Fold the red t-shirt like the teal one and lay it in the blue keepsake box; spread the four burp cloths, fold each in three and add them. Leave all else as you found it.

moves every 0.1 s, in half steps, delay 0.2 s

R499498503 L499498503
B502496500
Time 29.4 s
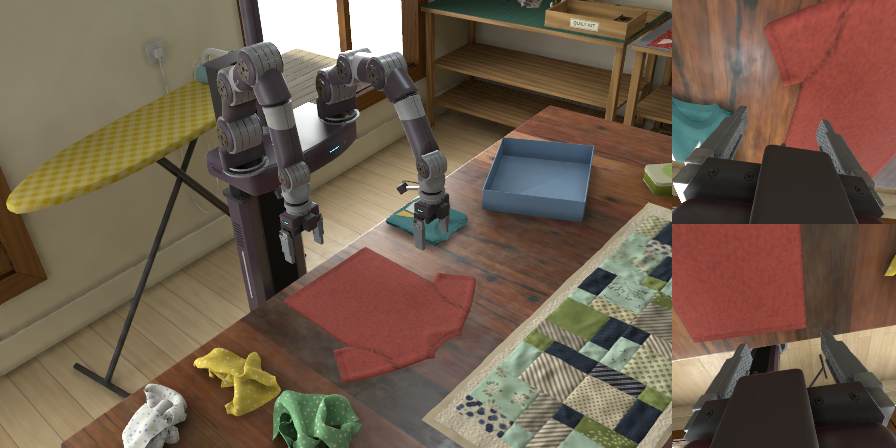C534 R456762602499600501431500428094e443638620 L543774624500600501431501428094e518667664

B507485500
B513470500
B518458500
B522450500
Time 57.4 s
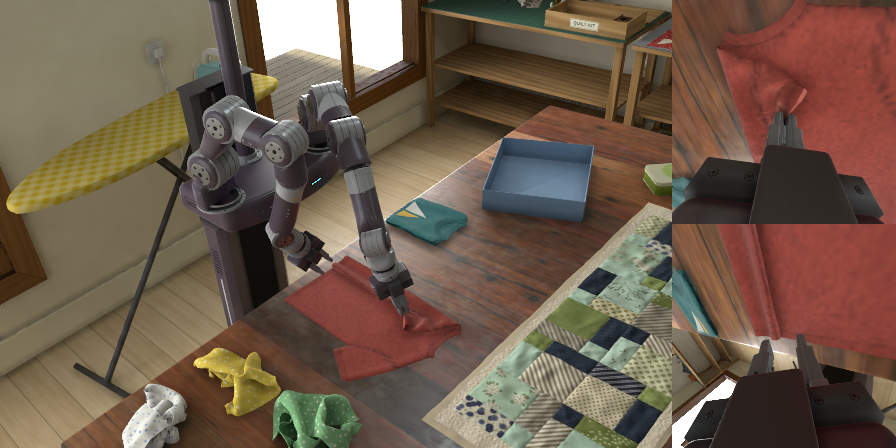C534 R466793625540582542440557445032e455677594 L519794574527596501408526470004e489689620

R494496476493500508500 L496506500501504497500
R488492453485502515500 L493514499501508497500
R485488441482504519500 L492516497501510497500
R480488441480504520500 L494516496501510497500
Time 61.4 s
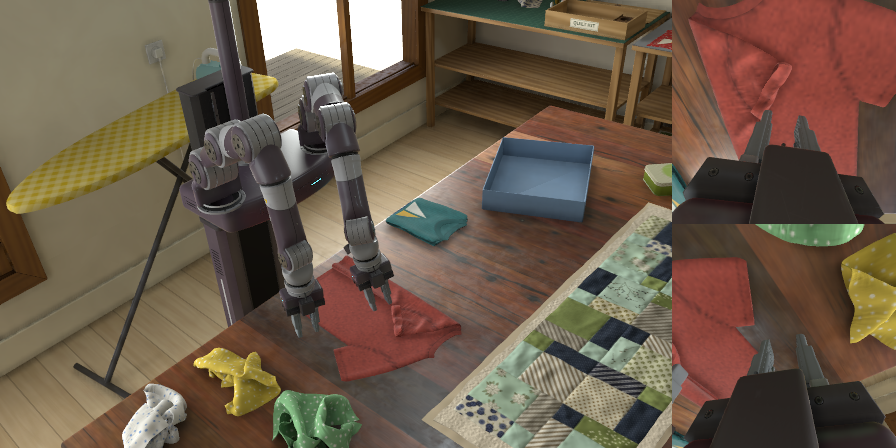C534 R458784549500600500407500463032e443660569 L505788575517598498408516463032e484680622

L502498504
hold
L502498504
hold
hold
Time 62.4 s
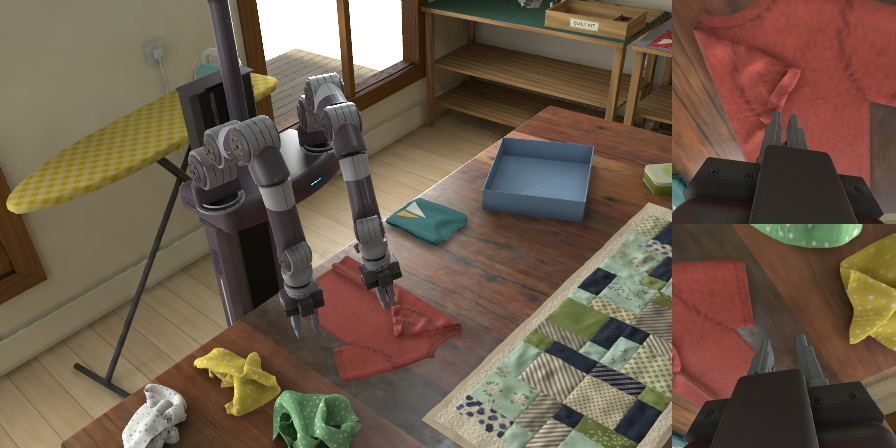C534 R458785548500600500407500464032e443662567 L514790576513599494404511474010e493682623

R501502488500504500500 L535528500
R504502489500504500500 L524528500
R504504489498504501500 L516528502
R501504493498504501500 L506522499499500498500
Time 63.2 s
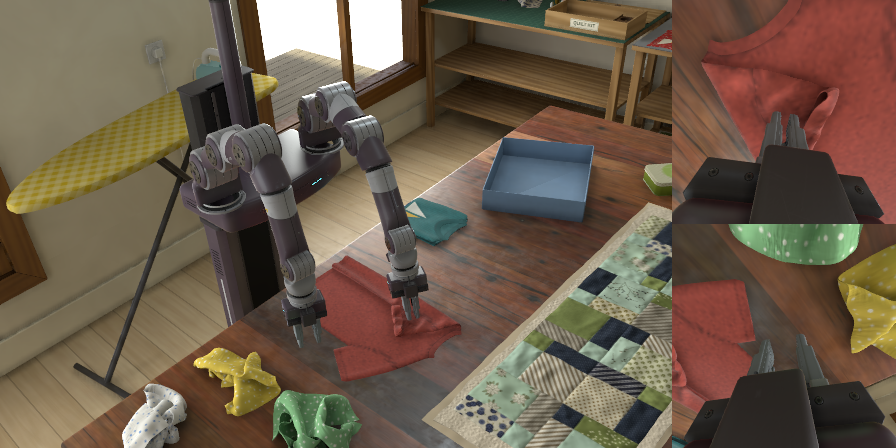C534 R459787542500600501405500469032e443665565 L524801576510599491402508484010e499692623

R505502498500504500500 L479500496
R505502496 L474500496
R506502495 L470498496
R508502494500502500500 L468498497
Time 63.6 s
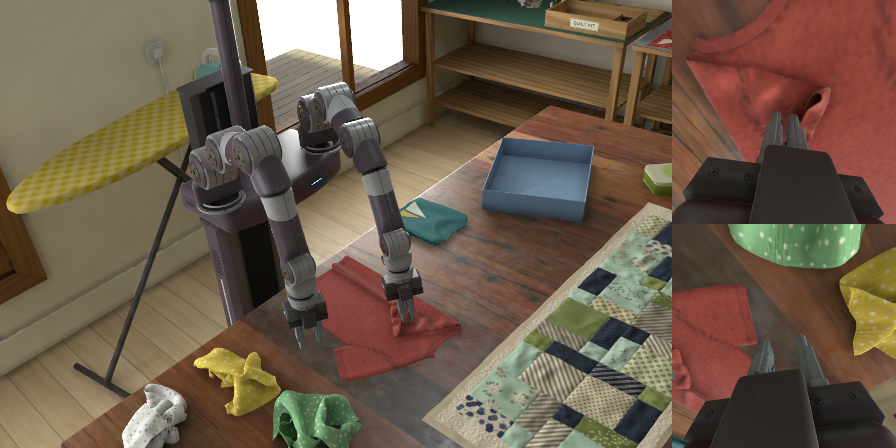C534 R460788541500600501404500471032e443666565 L520802575510599490402509484010e496692622

R508502494500504500500 L463498497
R510504493 L463500497
R510504493497502499500 L463498497
R510504493497504499500 L466498498
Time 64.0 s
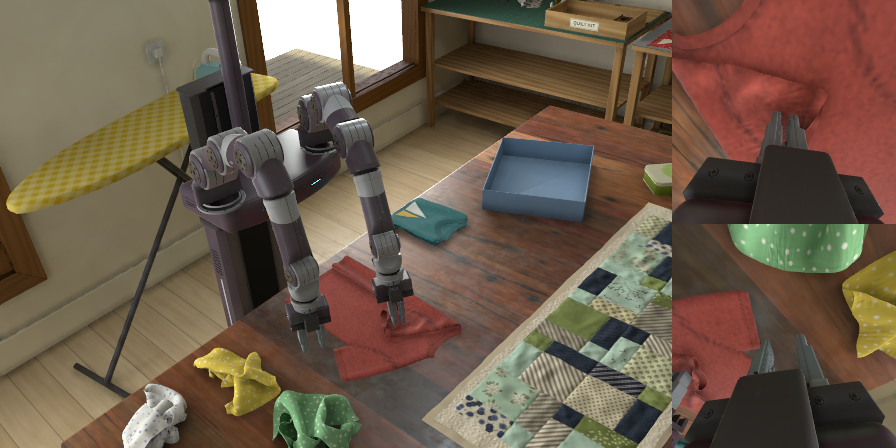C534 R462789540500600501404500473032e444668564 L513802573510599490402509484010e492692621

R510506493 L465496500501498502505
R513508494500504500500 L469490503502494504500
R515512495500504500500 L469480505502488505505
R518514496500504500500 L470470507503484507500
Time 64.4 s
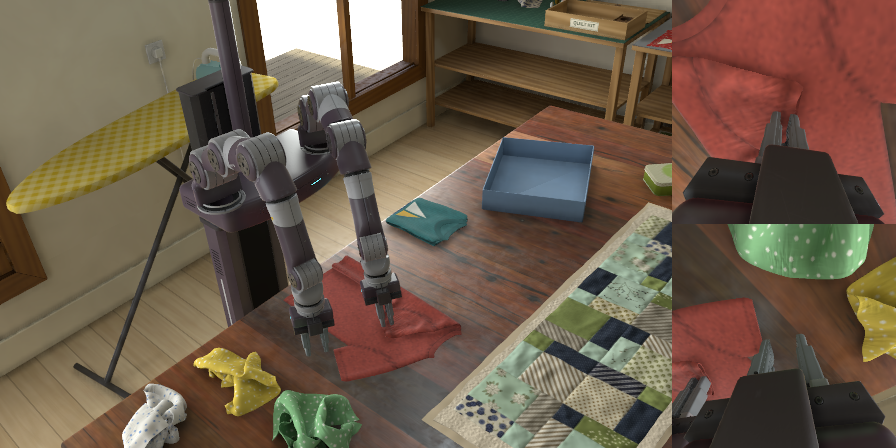C534 R464790538500600500403500475032e446670563 L506802573510599491402508482015e488690620

R519516498500504500500 L472464506503484507500
R513510501 L481474506
L493488503501496502500
hold
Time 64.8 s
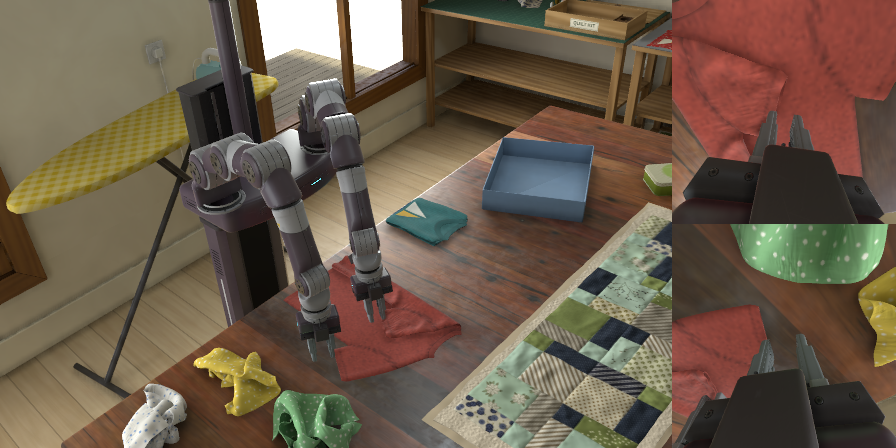C534 R468794537500600500402500478032e448674563 L500796573507600494404505472020e485685620

hold
L468492525501492502504
L436488548502484504508
L421486557502480504500
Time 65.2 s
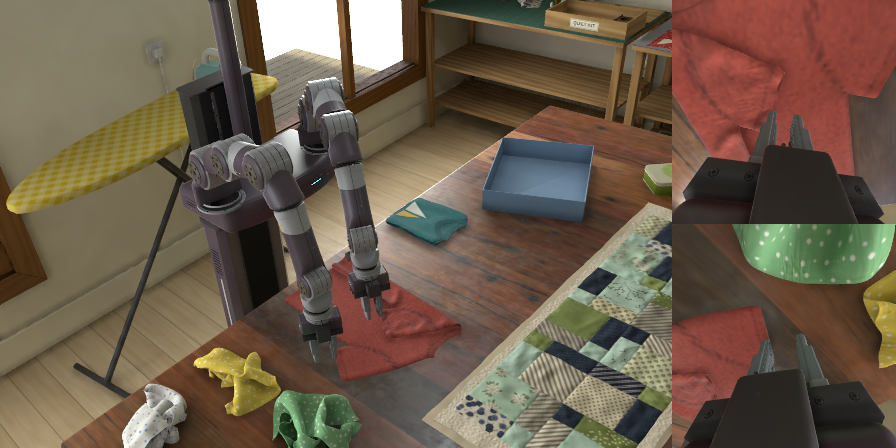C534 R468794537500600500402500478032e448674563 L499795574506600494404504471020e484684621

L421488557502478505504
L425492553502480505500
L424496551502480505500
L424500550504480505500
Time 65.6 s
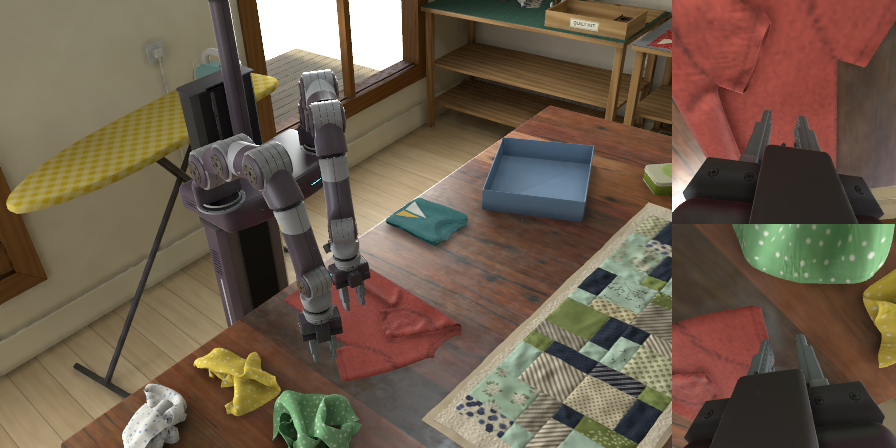C534 R468794537500600500402500478032e448674563 L483793585504600496410502457032e475676624

L421502549503482503500
L418506548502484504500
L416510548502486504500
L421512544502484504500
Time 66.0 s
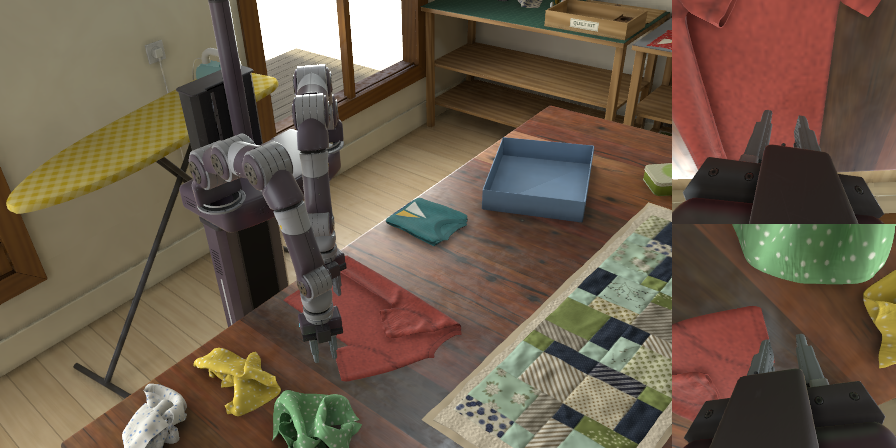C534 R468794537500600500402500478032e448674563 L469793593503600498415501447032e468674626

L428514539502484504500
L441514529502484504500
L453514523502486504500
L465514516501490502500
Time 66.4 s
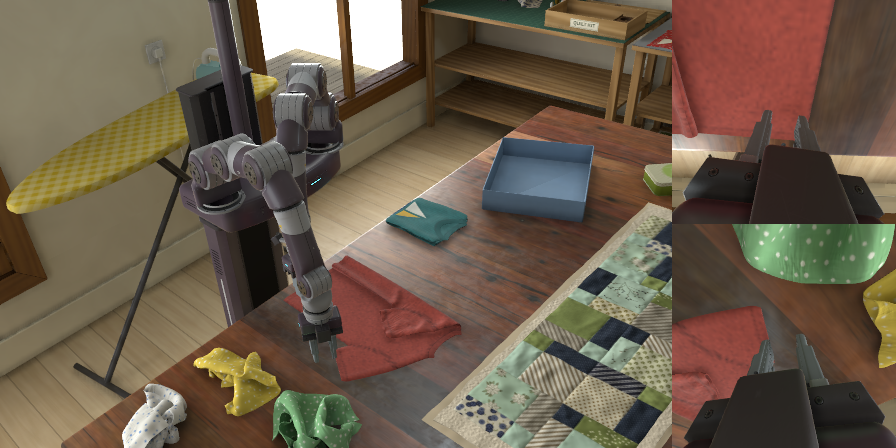C534 R468794537500600500402500478032e448674563 L451796602501600499423501437032e455675628

L475514509
L483514506
L488512503501498502500
L493506503
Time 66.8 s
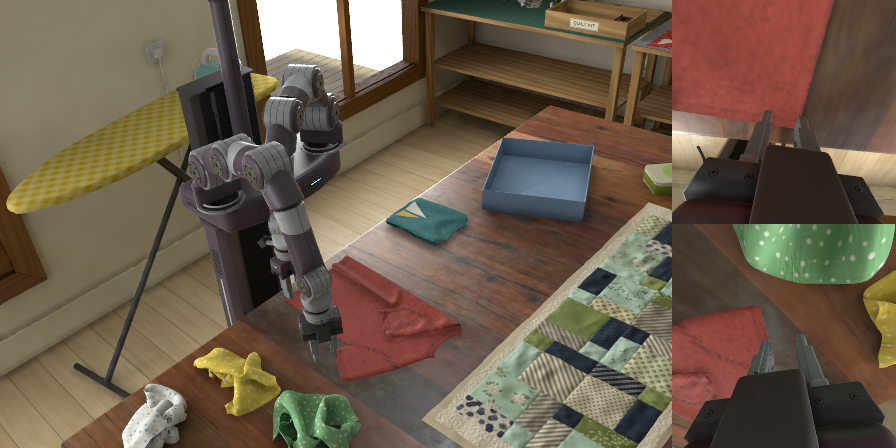C534 R468794537500600500402500478032e448674563 L445799605501600500427501432032e451678628

hold
hold
hold
R519510509 L501502502
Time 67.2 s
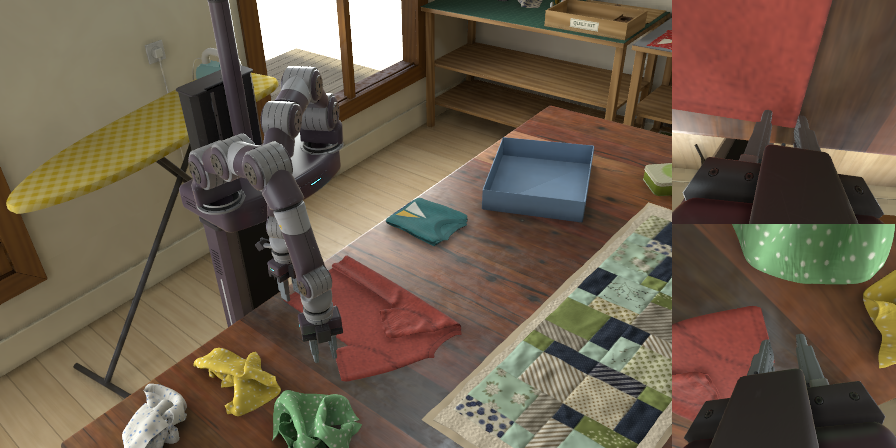C534 R468794537500600500402500478032e448674563 L444801605500600501427500431032e450678628

R539522513 L500504500498500501500
R544528515500502500500 L501504502
R539524513 L501504502
R529520511 L499504503
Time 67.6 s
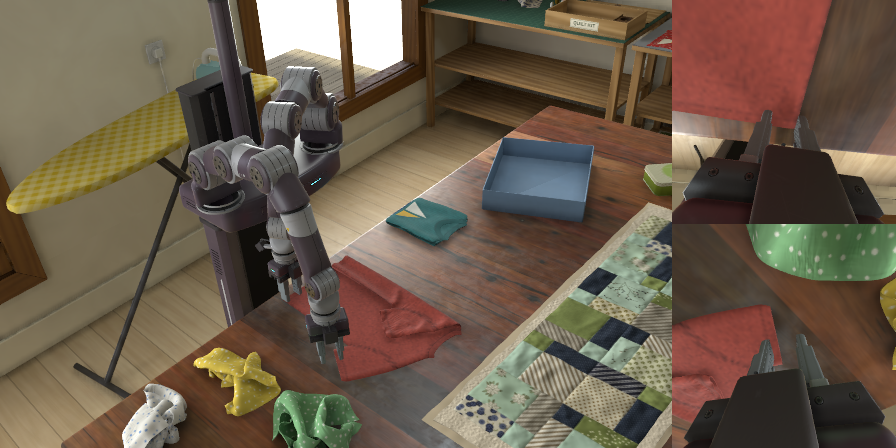C534 R474798538500600501402500479032e452679564 L444802605500600500427500431032e450679628

R521516508497500499500 L499506503
R511514504 L499506503
R506512504 L501506502
R505510502 L500506500
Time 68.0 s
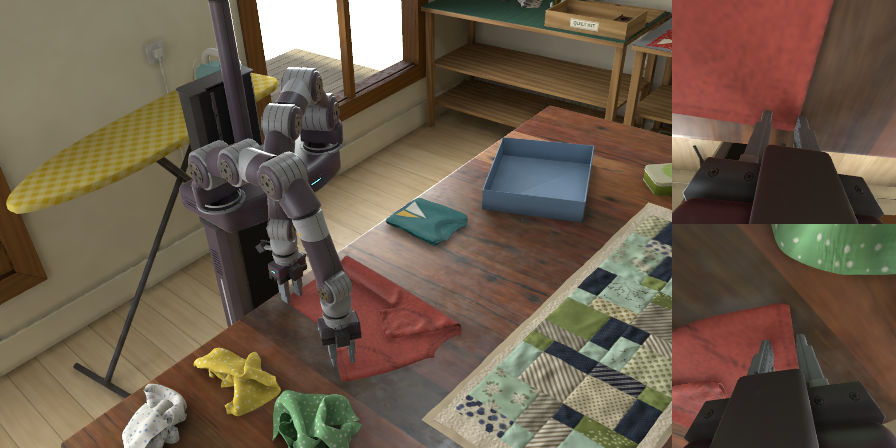C534 R479802540500600500402500479032e456683565 L444803605500600500427500432032e450681627

R503508503 L501506502
R501506502 L499508503
R501502502 L499510503
R501500502 L499510503498500501497
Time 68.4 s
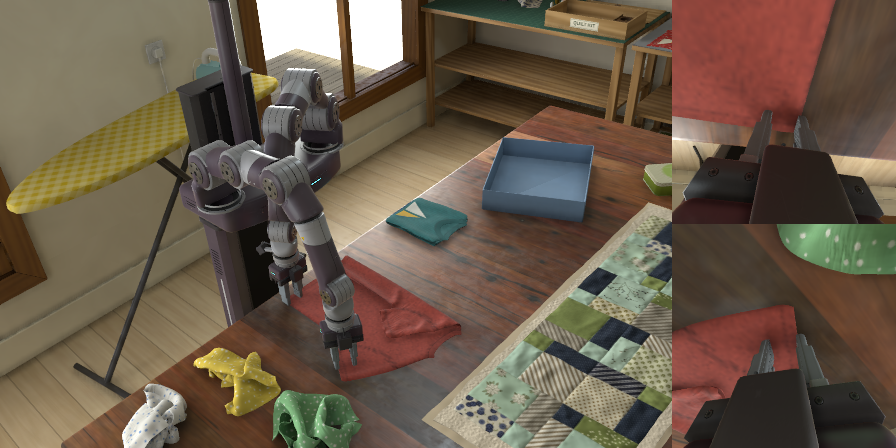C534 R479805540500600500402500479032e456686565 L444804605500600500427500431033e450681627

L499510503498500501496
L501510502498500501509
R500498500500500500497
R500498500500500500496
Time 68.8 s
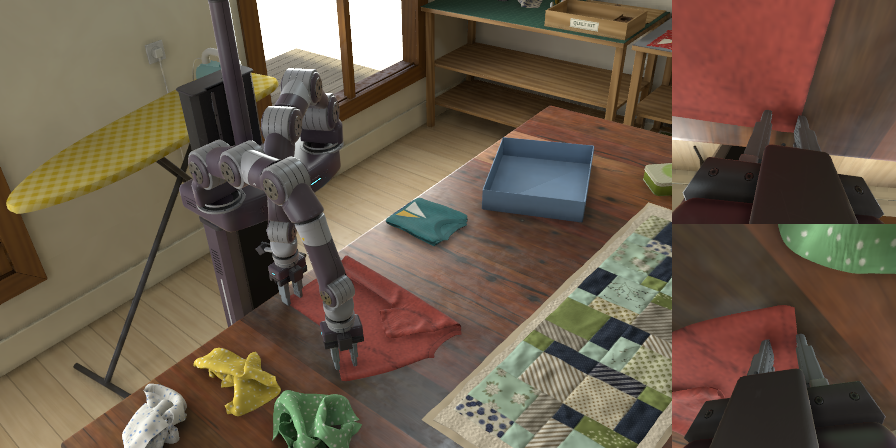C534 R479805540500600499402500479032e456686565 L444804605500600500427500432032e450682627

L499510503498500501490
R501498502500500500503
hold
L499510503496500502509
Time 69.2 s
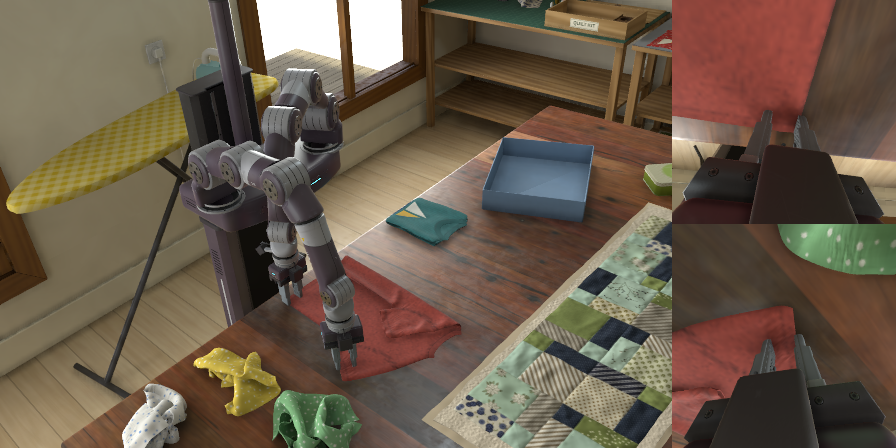C534 R480805540500600500402500479031e456686565 L444804605500600501427501431023e450682627

hold
hold
hold
hold
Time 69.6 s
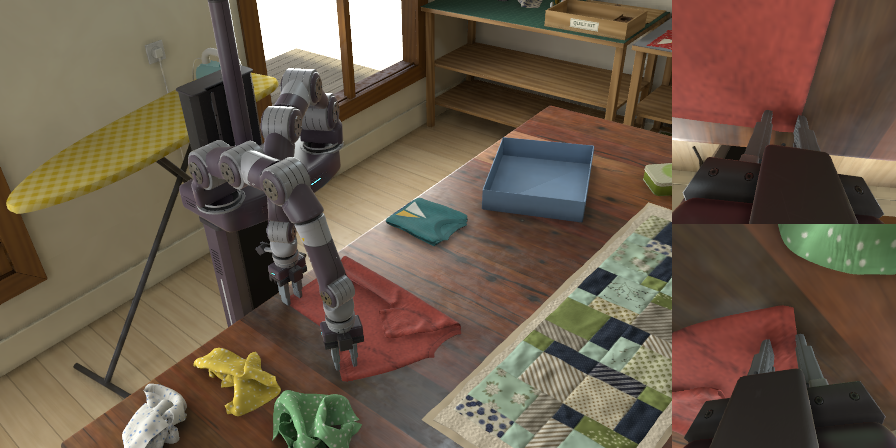C534 R480805540500600500402500479031e456686565 L443804604500600500427500431031e450682627

hold
R500498500
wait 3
R499500503 L500506504
R499502503 L500504504
hold
hold
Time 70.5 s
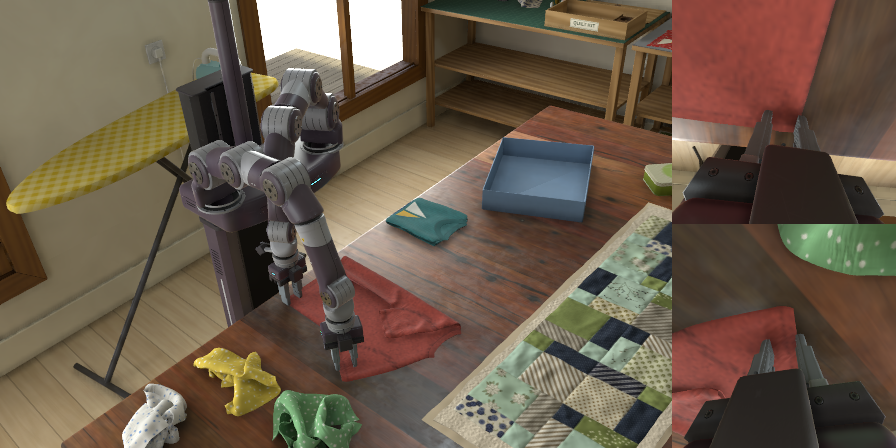C534 R479805540500600500402500479031e456686565 L443804604500600500427500432032e450682627

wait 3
R503500503 L503504507
R506500504500500500495 L506504508500500500495
R508500503 L506504508
R506500504500500500495 L506504508500500500495
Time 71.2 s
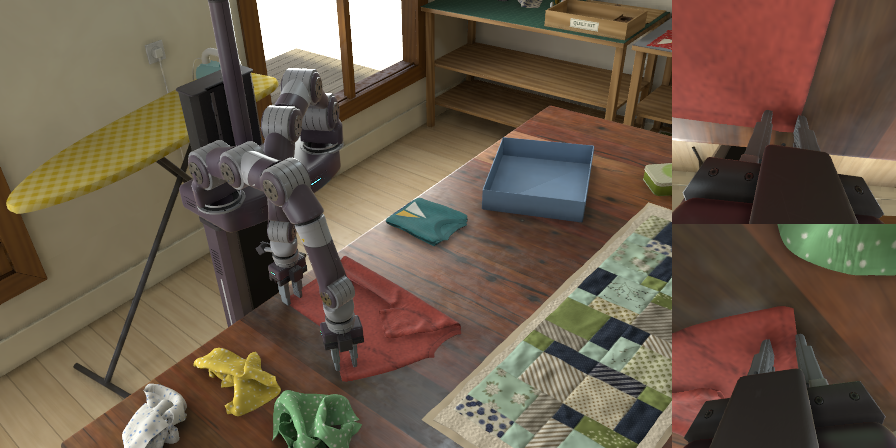C534 R480805540500600500402500479030e457687565 L444804605500600499427499432031e450681627

R506500504 L506504508
R506500504500500500495 L506504508500500500495
R506498504 L506504508
R506500504500500500495 L506504508498500501495
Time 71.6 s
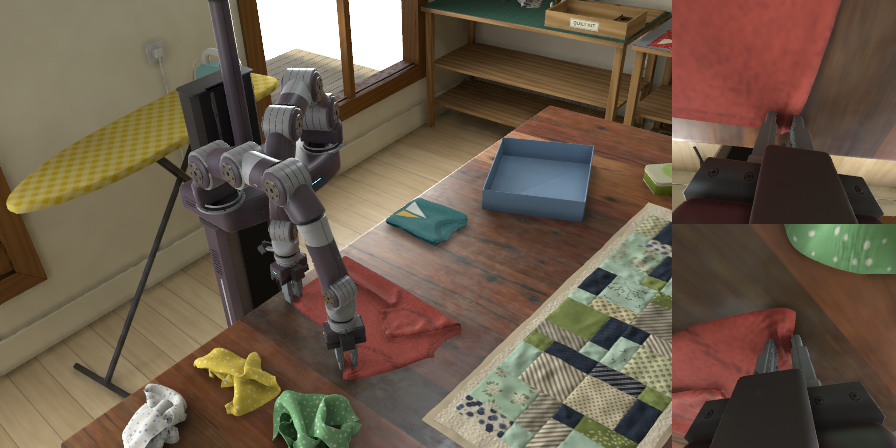C534 R481805540500600500402500479017e457687566 L445804606500600500427500432016e451681627

R508500503 L507504510
R508500503 L507504510
R506500504
L503504507
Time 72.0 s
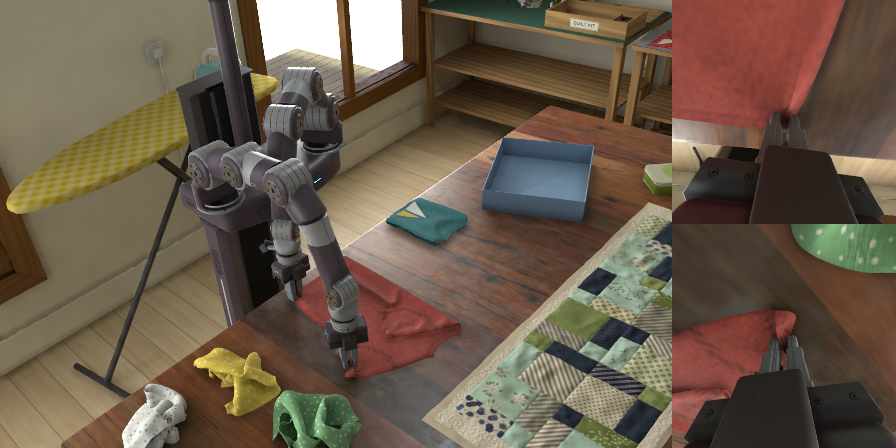C534 R482805540500600500402500479012e458687566 L446804606499600499427499432011e451681628

hold
R501500502499500498494 L502504505502500499494
R501498502499500498494 L502504505502500499494
hold
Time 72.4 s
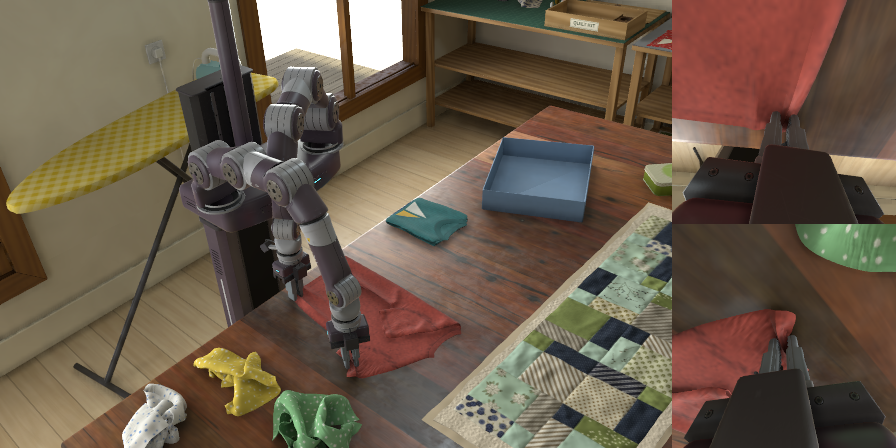C534 R483805540500600500402500479012e458688566 L446804607499600499427499432011e451681628

R501500502
hold
L502504504499500498490
hold
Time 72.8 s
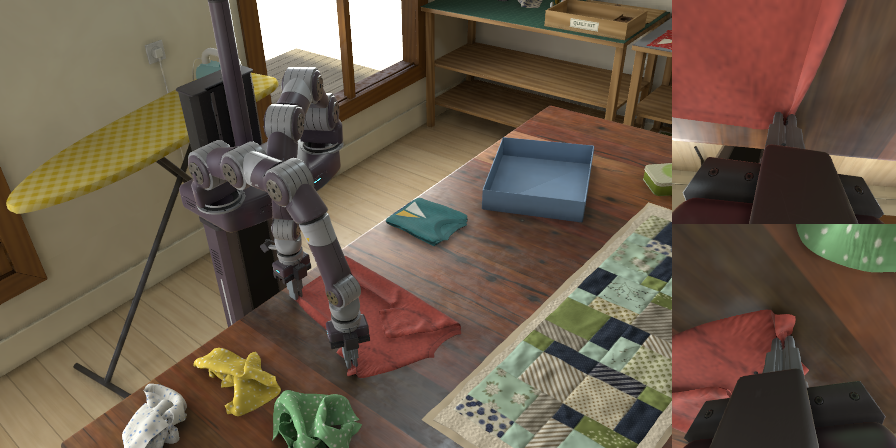C534 R483805540500600500402500479004e458687566 L446804607500600500427500432004e452681627

hold
hold
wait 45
R502488504500496500500 L502496505495500504500
R504478505500492500500 L505488506493500508500
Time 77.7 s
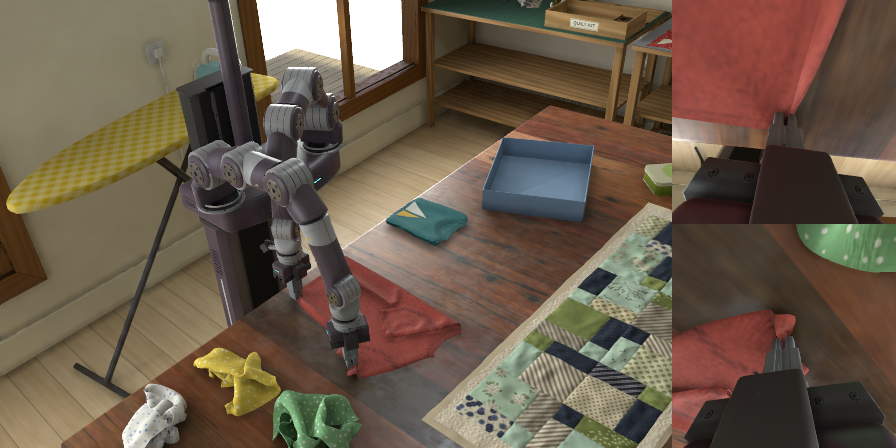C534 R483805540500600500402500479004e458687566 L446804607500600500427500432003e451681628

R508470507500490500500 L506482508491500509500
R510466508498490501500 L506480508491500509500
R513462514498488501500 L509478509491500509500
R516460517498484501500 L511478510491500509500
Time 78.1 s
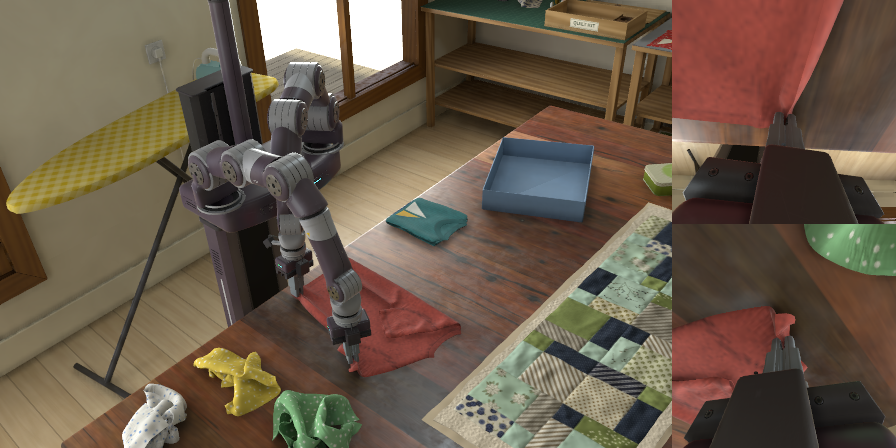C534 R485800541500600500404500473004e458683568 L447801608494600494427491432003e455678633

R521458521496480502500 L515480513489500509500
R524460524496480500500 L515484515489500509500
R527464525496480500500 L515490519492500510500e528502547
R526470528496480500500 L516492521492500510500e525500532
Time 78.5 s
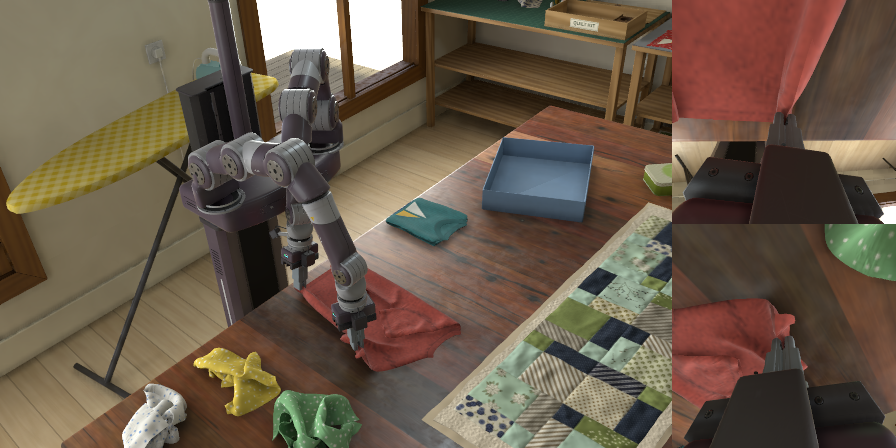C534 R489792545500600497408499461004e459676572 L450797610487598486428481433003e461677646

R527476527496478500500 L516494521492500510500e523498527
R528478529496478500500 L519496522491500509500e523496516
R532480532494478501500 L519500522491500509500e521496504
R533484534494478501500e511494519 L517504519491502509500e519496485
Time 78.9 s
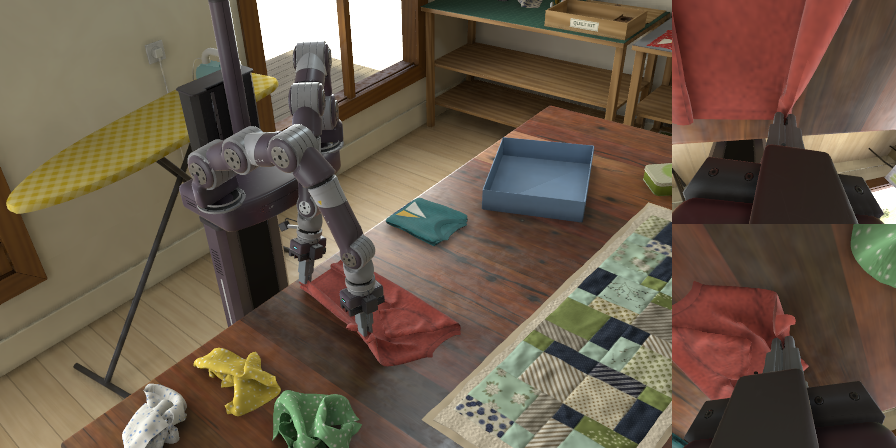C534 R495787550501600494415498447004e462671578 L453796614480596480430471434003e466677652

R534488533494476501500 L516508517492502506500e519502485
R534490533492476501500 L515510515492500506500e520508491
R533496535493478503500 L515512515492500506500e522514495
R533502535493478503500 L514514516494500505500e523516492
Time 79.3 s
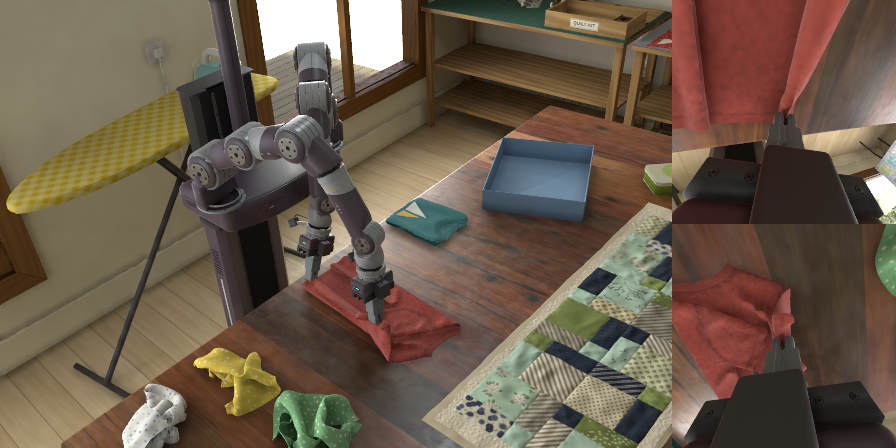C534 R502784557502599489426494433004e466670585 L457797617474593474432463436003e470677650

R531506530495478502500 L512512512494500505500
R527506525494480501500 L508510507495500504510
R521508521494484501500 L502504505497500503508e510506493
R514508518495488502500 L500500504498500501508e505500491
